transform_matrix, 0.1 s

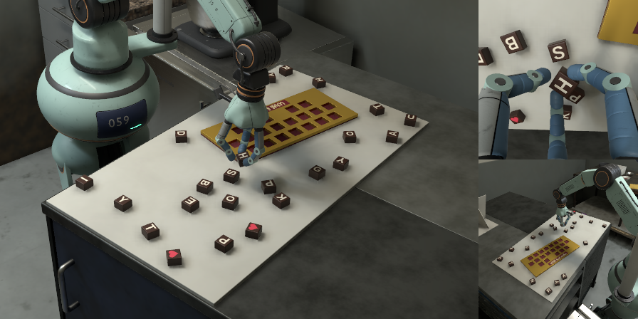R 565 72 1005, -3 -11 -99, 29 95 -11, 26, tips 0 -18 145, 20 9 146, -20 9 146. Base. Camera 1744 -713 1962, -69 46 -56, 54 84 3
matrix: -0.956 0.292 -0.031 0.565 0.293 0.950 -0.106 0.072 -0.001 -0.110 -0.994 1.005; gripper: 0.026; thumb: 0.000 -0.018 0.145; index: 0.020 0.009 0.146; middle: -0.020 0.009 0.146
base: 0.000 0.000 0.000

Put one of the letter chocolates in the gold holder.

matrix: -0.807 0.579 -0.112 0.526 0.588 0.805 -0.077 0.128 0.046 -0.128 -0.991 1.004; gripper: 0.011; index: 0.015 0.008 0.144; middle: -0.015 0.008 0.145
